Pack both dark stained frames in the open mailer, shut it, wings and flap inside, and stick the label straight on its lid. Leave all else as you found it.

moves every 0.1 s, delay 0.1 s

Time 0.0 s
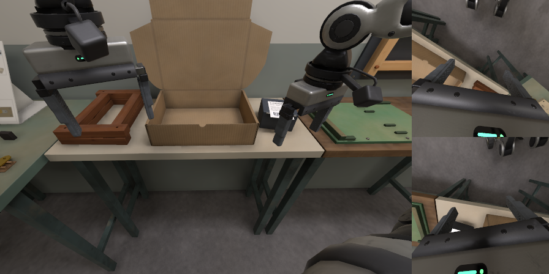C540 R554563326500600500409500458110e603486277 L460544312500600500409500458110e407507266 E475540

hold
R500498500 L500498500
R500492500e500492500 L500492500e500492500
R500484500e500483500 L500484500e500483500
R500477500e500478500 L500477500e500478500
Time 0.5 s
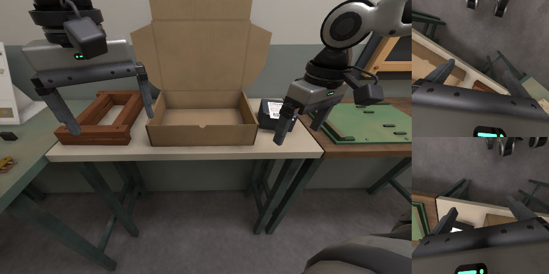C540 R554563326500600500409500458110e603486277 L460543312500600500409500458110e407507266 E475540

R500473500e500478498 L500473500e501476500
R500475500e500479499 L500476500e501478500
R500478500e500479500 L500478500e500479500
R500480500e500479500 L500479500e500479500
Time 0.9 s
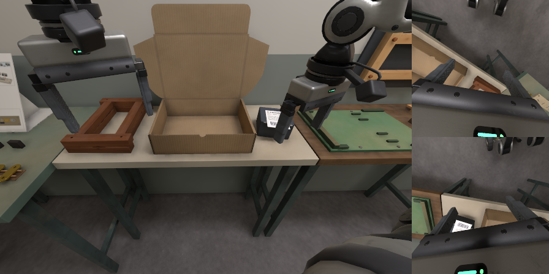C540 R554561326500600500409500458110e604486277 L460542312500600500409500458110e407506266 E475540

R500480500e500479500 L500479500e500479500
R500480500e500479500 L500480500e500480500
R500480500e500480500 L500481500e500480500
R500484500e500481501 L500485500e499482500
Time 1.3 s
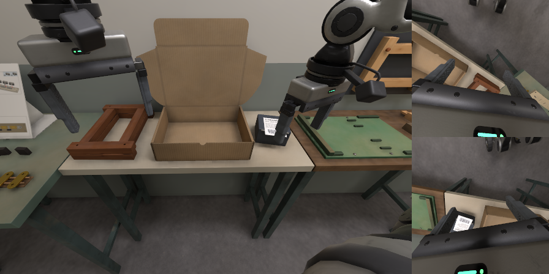C540 R554561326500600500409500458110e603486277 L460542312500600500409500458110e408506266 E475540

R500491500e500485502 L500491500e498487500
hold
hold
hold
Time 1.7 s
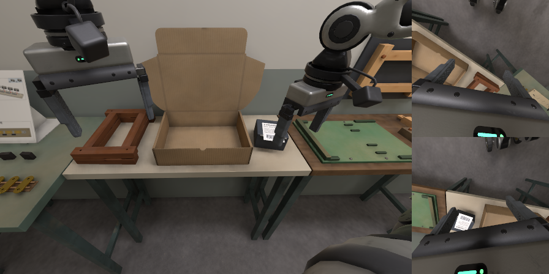C540 R554563326500600500409500458110e603486278 L460544312500600500409500458110e407507266 E475540

hold
hold
B500500495
B500500484
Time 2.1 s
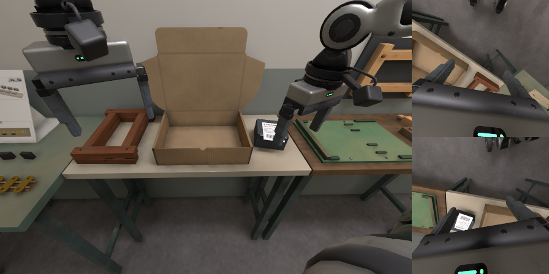C540 R554563326500600500409500458110e604486277 L460544312500600500409500458110e407507266 E475540

B500500468
R501500499 B500500452
R502500499 L502500500 B500500440
B500500433
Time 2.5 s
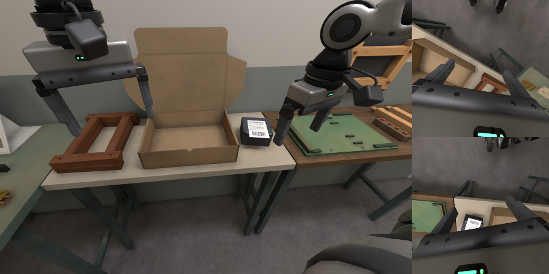C540 R555563325500600500409500458110e604486277 L460544312500600500409500458110e407507266 E475540

B500500429
B500500430
B500500435
B500500445
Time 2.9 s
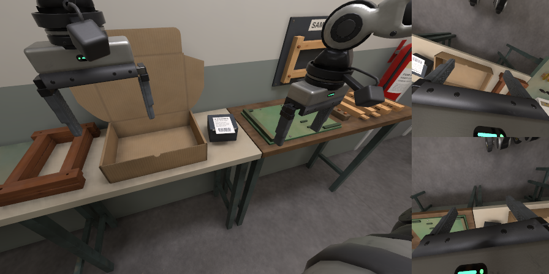C540 R555563326500600500409500458110e604486277 L460544312500600500409500458110e407507266 E475540

B500500457
B500500473
R499500500 L499500500 B501500488
R498500501 L498500500 B509500498
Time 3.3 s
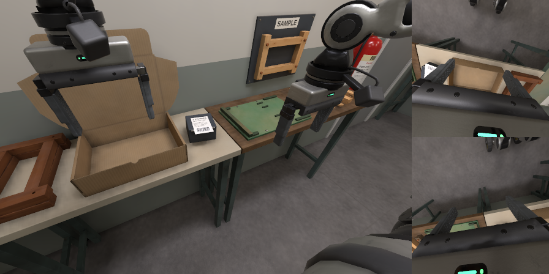C540 R555563326500600500409500458110e603487277 L460544312500600500409500458110e407507266 E475540

B523500501
B538500500
B550500499
B555500499
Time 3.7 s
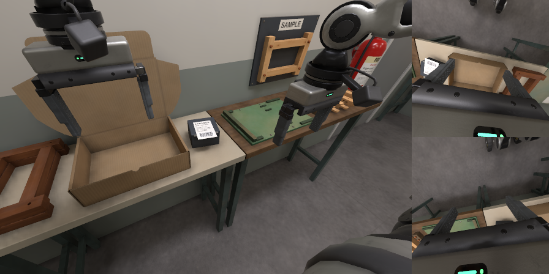C540 R554563326500600500409500458110e603486278 L460544312500600500409500458110e407507266 E475540

B554500500
B546500500
B533500499
B517500499
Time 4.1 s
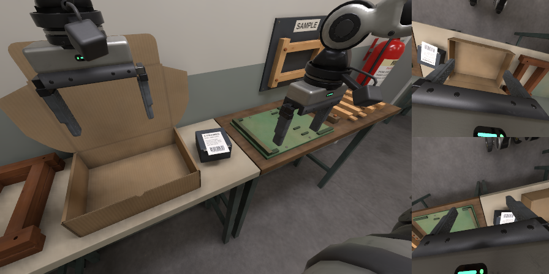C540 R554563326500600500409500458110e604486277 L460544312500600500409500458110e407507265 E475540

hold
hold
hold
hold
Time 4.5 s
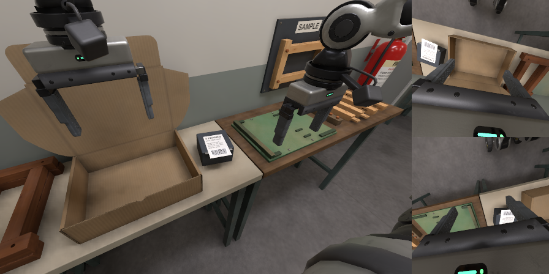C540 R554563326500600500409500458110e603486278 L460544312500600500409500458110e407507266 E475540

hold
hold
hold
E510499
E535496
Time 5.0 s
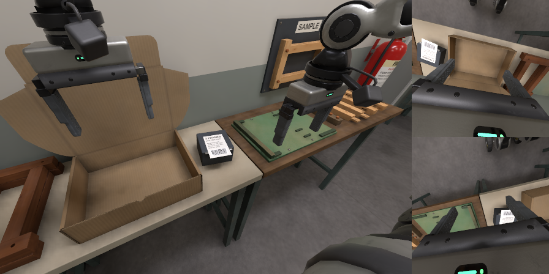C540 R555563325500600500409500459110e604486277 L460544312500600500409500459110e407507266 E475540

E566492
E587489
E587489
E564492
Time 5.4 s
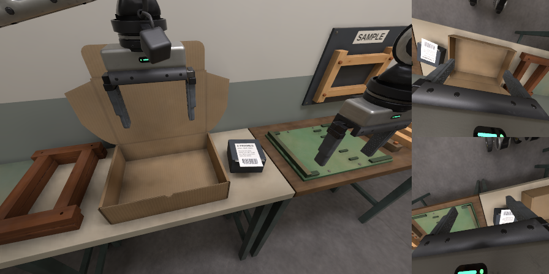C538 R581564304500600500401500488110e613487243 L487545320500600500401500488110e423507292 E493538

hold
hold
hold
hold
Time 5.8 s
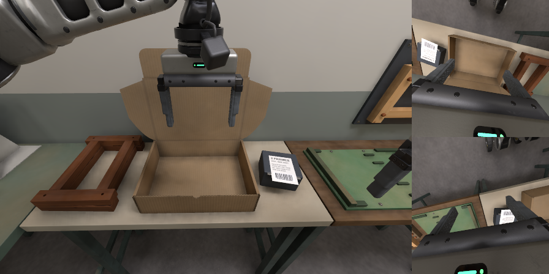C537 R590564293500600500400500501110e614487228 L498545320500600500400500501110e431508301 E500537

hold
hold
R502484506506497499496 L496501501500495500500e495495497
R504468513513493497492 L491502503500488499500e489491494
R506457517518491495500 L483503505500478497500e481494493
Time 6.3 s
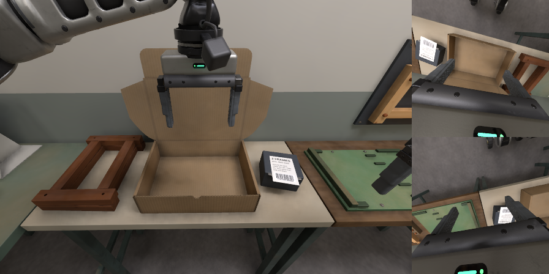C537 R591558296502600509400502496102e613487224 L496545321500600500400500492110e429506300 E500537

R507455519520490494497 L477505508499469496500e475500493
R509453523523489492500 L473507510499463496500e472503492
R510451525525489489496 L471508511499461496500e471503490
R512449527526489485500 L470508511499460496500
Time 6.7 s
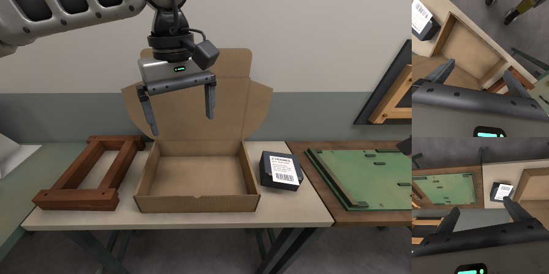C537 R595537305509590542403518483095e613490214 L486548325506600501417505444110e417506296 E500537

R514449529527488482496 L470509511499459496500
R515452531527488479500 L469511512499460497500
R516455532527488476496e501504492 L469513512499460497500
R515460531525487473500 L471513511499462497500
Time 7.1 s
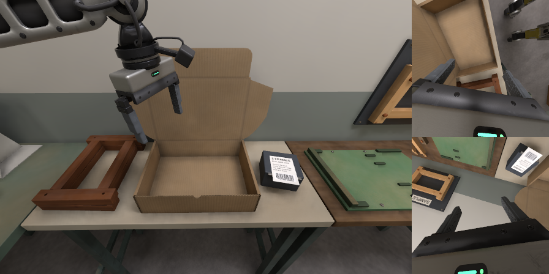C537 R601517318522562575418553481087e613492209 L472553330510599504464508407110e405509291 E500537

R513465529523486470497 L473513510498466498500
R511472526520484468500 L480510507498475499500
R508478524518483467496 L486507505499483499500
R504484520516482465500 L489506504500487499500
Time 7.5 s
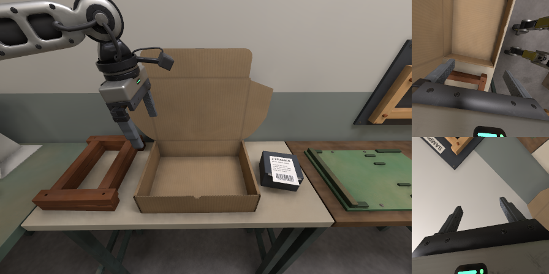C537 R606504329522525594455589487080e617498210 L463557333511599506502506400110e400511288 E500537

R500490516514480463496 L488508505500485499497
R496495512513478464500 L481512507499477499500
R492499510512476467496 L473517510499469498493e487505490
R488503508513474471500 L467521512499464498500e485506488
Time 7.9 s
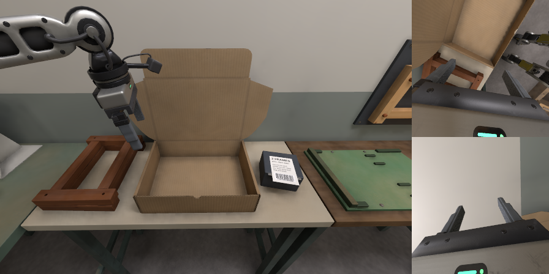C537 R604501335496500600508600500072e621507210 L455562336510599509535505406100e395514285 E500537

R487506506514472474497 L463523513499462498489e485508488
R485509506516471478500 L462527514499460498500
R482511507518470481496 L461529514499459499486
R479513509521470482500 L459531514499460499500
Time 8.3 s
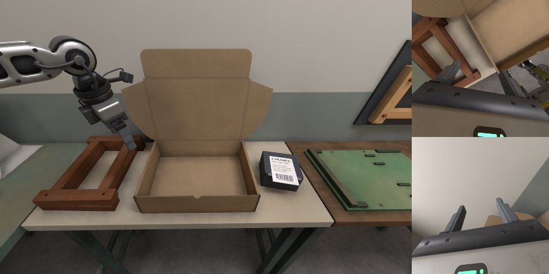C537 R598505338453486587535588533065e627519218 L439574342507599512581502442075e389518280 E500537

R477516511524471482496 L459533515500461499489
R474519514525474480500 L462535517500463499500
R473522517523478478496 L468535519500468499500
R472525521519482474500 L480535522500479500500
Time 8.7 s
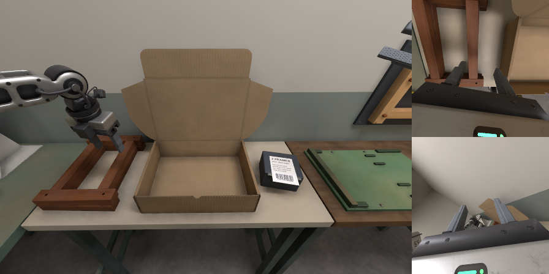C537 R588513344420481556537558573057e629537242 L423588349501599514600500492064e387524280 E500537

R472527524515485470497 L490534524500490500500e514510517
R473529526510487467500 L498526520
R474530527506489464496 L500516513501499501497
R475529527503491462500 L501507506501500501497
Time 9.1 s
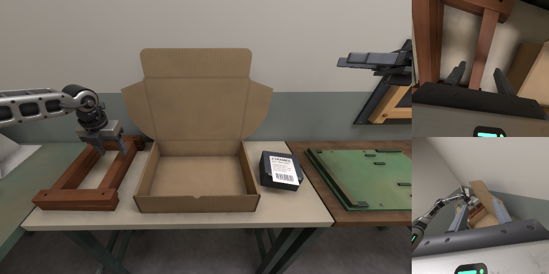C537 R576525355408515537540525588050e620541267 L421599357500599513600500502061e393528286 E500537

R477529527501492460496
R480529526499493458500
R484525524498494460500
R491515515499497475500
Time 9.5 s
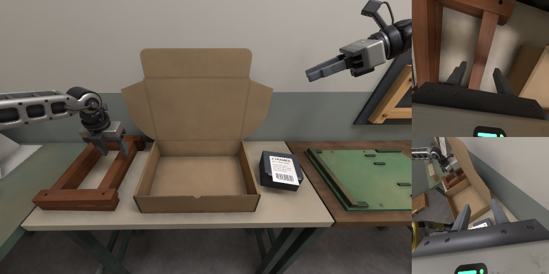C537 R567536366429565526537503593046e607529285 L421600358499599514600500501061e393528286 E500537

R497506506500500490500
R502502500500501498500
hold
L499502500
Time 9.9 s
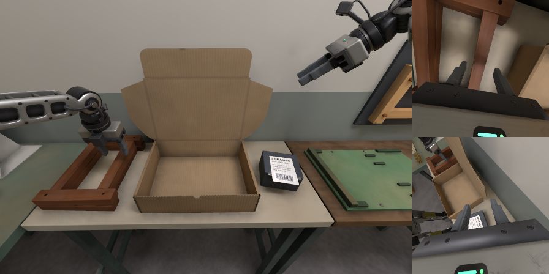C537 R567538367435571526537500593046e605527287 L421600358499599514600500501061e393528286 E500537

L500506500
L500512500500500500497
L500519500
L500523500
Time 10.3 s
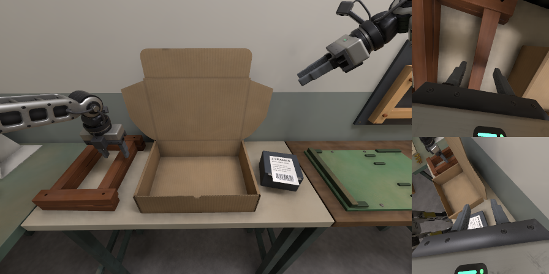C537 R567538367434571526537500593046e605528287 L421605358499599514600500501061e393530287 E500537

L500520499
L500514500
L500507500500500500488
hold
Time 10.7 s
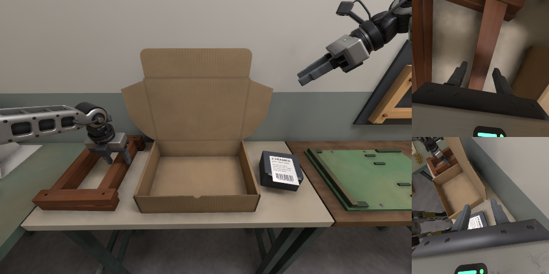C537 R567538367434571526537500593046e605528287 L421611358499599514600500501046e394533288 E500537

hold
L500500500500500500460
L500500500500500500460
L500500500500500500490
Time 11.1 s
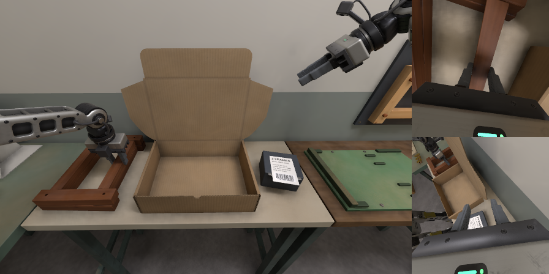C537 R567538367434571526537500593046e605528287 L421611358499599514600500501033e394533288 E500537

L500500500500500500490
L500499500500500500490
L499493500
L499486497
L498478488
L497475476
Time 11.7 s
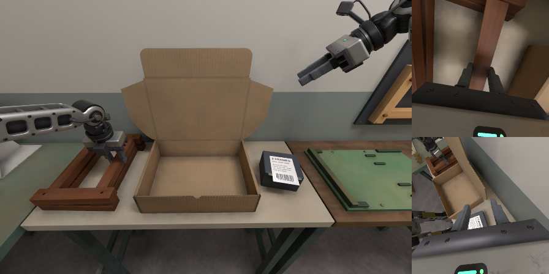C537 R567538367434571526537500593046e605528287 L421607355500599514600499501033e392531285 E500537

L496477462
L498480450500501501500
L505480443500506501500
L514480442499512500500e479495463
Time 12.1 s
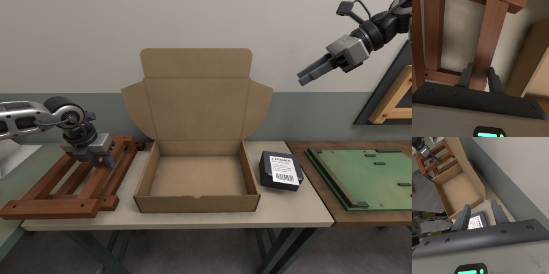C537 R567538367434571526537500593046e605528287 L420598336500599515600500498034e380528270 E500537

L527481447499520501500e487495474
L539483453499527501500e495494488
L544485461499531501500
L545488469499532501500
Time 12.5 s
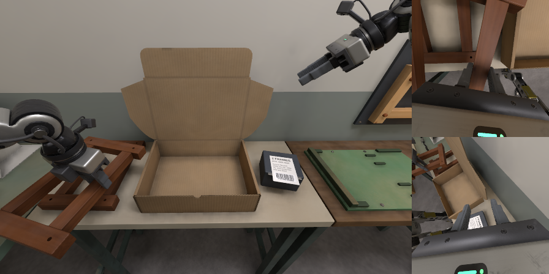C537 R567537367434571526537500593046e605527287 L435590316506599513593500463033e377525263 E500537

L546491479500532501500
L547493487500531501500
L547496496500530500500
L547498502500530500500e529491538
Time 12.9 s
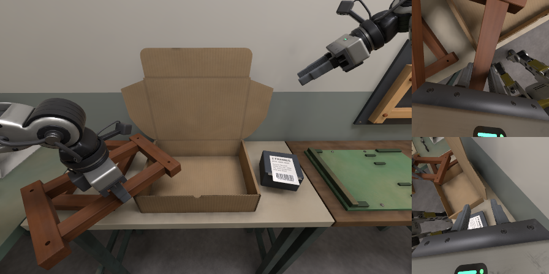C537 R567537367434571526537500593046e605527287 L454588309511599508566499425033e384522275 E500537

L546499507501530500500e534492538
L545499510502529500500e535495535
L542500513501525500500e534498531
L539501516501522500500e536500528
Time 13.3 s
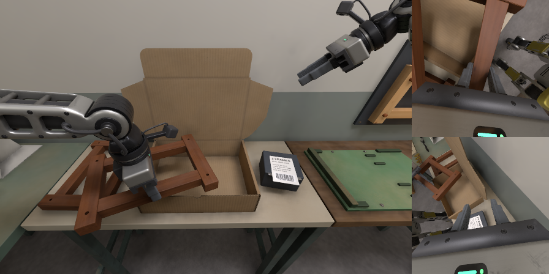C537 R567538367434571526537500593046e605528287 L473589313513599502528499404033e399521290 E500537

R500500500 L535502519502517500500e535502524
L533502522502513500500e532503520
L531503524502509500500e533504518
L529504524502507500500e531504515
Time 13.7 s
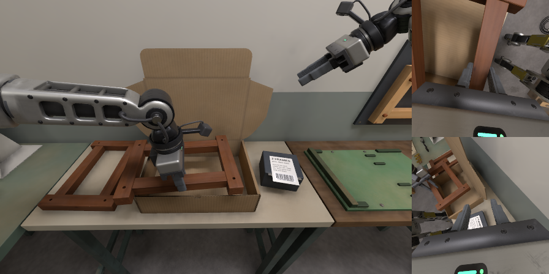C537 R567538367434571526537500593046e605528287 L488591321513599499506499400033e414522299 E500537

L522502520502505500500e523504510
L515500514502503500500e516502506
L507500507e506500502
Le500499500
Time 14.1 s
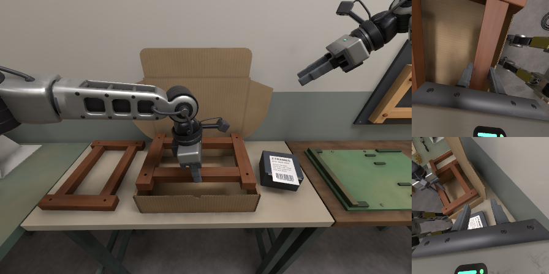C537 R567538367434571526537500593046e605527287 L495592327513599499500499400033e422524303 E500537

L499499501501500500500
hold
hold
L500503501502500500500
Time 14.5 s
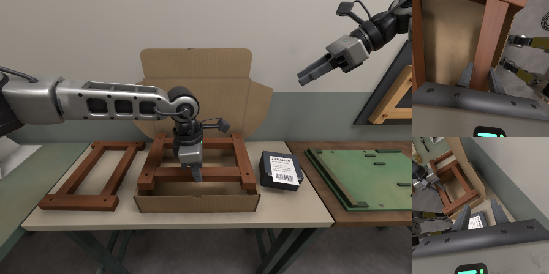C537 R567538367434571526537500593046e605528287 L495592327513599499500499400033e422524303 E500537

L499510502
L499519502
L500526502
L500530501
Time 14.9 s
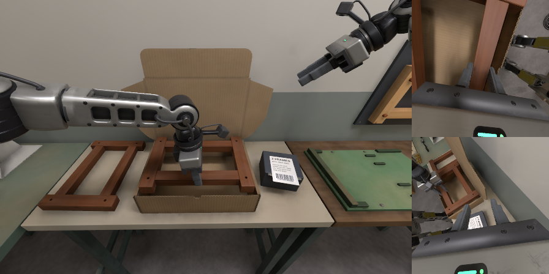C537 R567538367434571526537500593046e605528287 L495600328513599500500500400033e422528303 E500537

L500531501
L499526501
L499521501
L500516502502500500500
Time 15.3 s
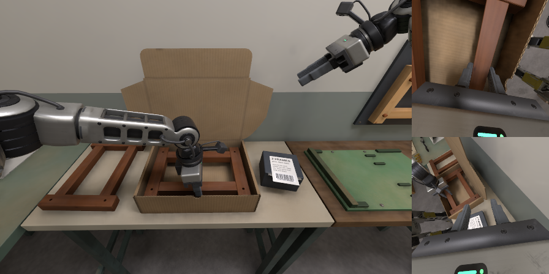C537 R567538367434571526537500593046e605528287 L495612329513599500500500400033e424535304 E500537

L500514501
L500510501e503502501
L500508501e503502501
L500504501e501501500
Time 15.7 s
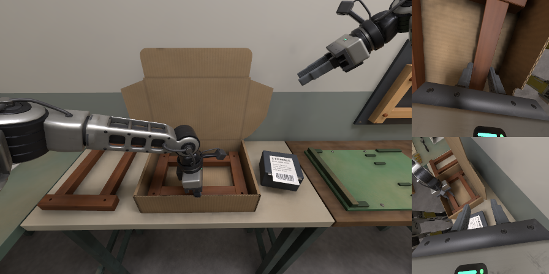C537 R567537367434571526537500593046e605527287 L495617329513599500500500400034e425537304 E500537

L499502501500500500518
hold
hold
L500500499
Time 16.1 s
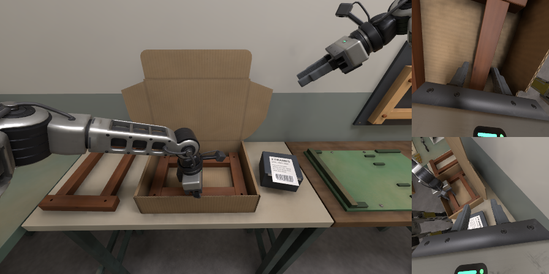C537 R567538367434571526537500593046e605528287 L495619329514599500500500400052e425538304 E500537

L500499499
L500493500
L500485500
L500471500
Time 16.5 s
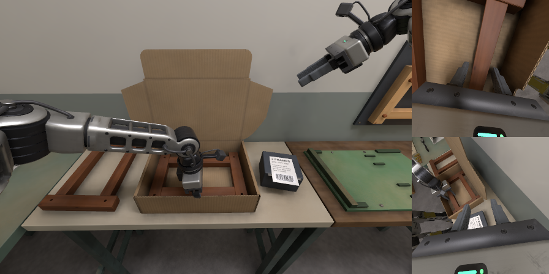C537 R567538367434571526537500593046e605528287 L495615329513599500500500400052e424536304 E500537

L499460500
L498454501500498500500
L492456502500495500503
L475467506500485500500
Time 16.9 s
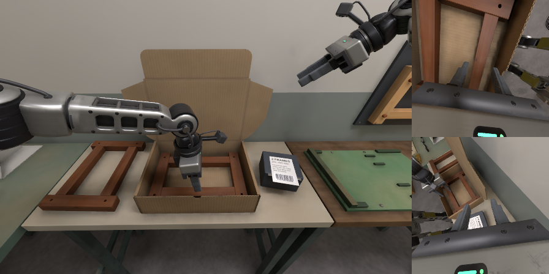C537 R567538367434571526537500593046e605528287 L493597330513599501504501400054e420527303 E500537

L457481511500474500500e468486485
L445493515499466500500e461492480
L440499516499463500500e462496478
L437502516500462500500e463499476
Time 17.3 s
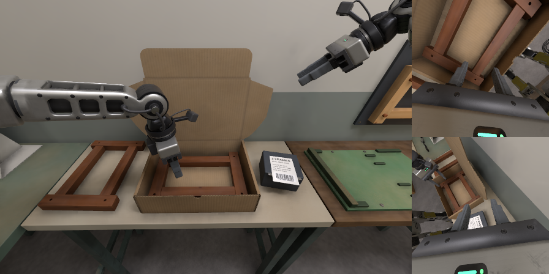C537 R567538367434571526537500593046e605528287 L472592335512599507548500412055e405523295 E500537

L437502516500462500504e467500476
L437501516500462500500e472501477
L437501517500462500500e477500479
L437502516500462501500e480501480
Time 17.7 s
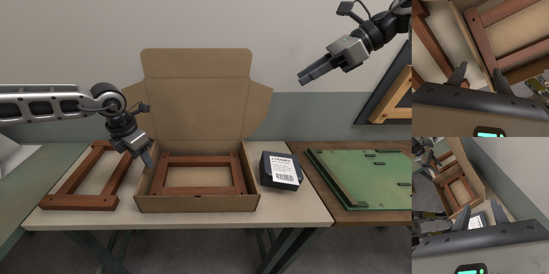C537 R567538367434571526537500593046e605528287 L445592343507599512588500452059e392523285 E500537

L439502516500464501503
L449508517500469500500
L461516519500476500500
L478526522500486501500
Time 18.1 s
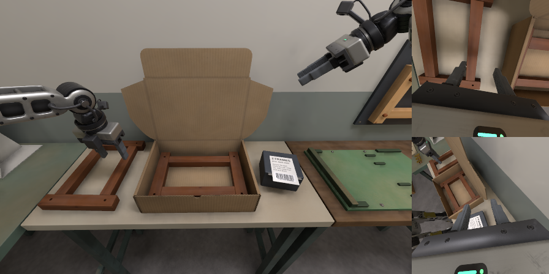C537 R567538367434571526537500593046e605527287 L423596350501599514600499496062e388525281 E500537

L492531522500494501500
L500527517
L502518512
L502508506501501500500
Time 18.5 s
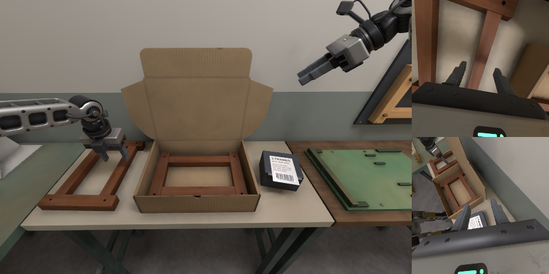C537 R567538367434571526537500593046e605527287 L421607357500599513600500502062e393531287 E500537

hold
hold
hold
L500506500500501500500
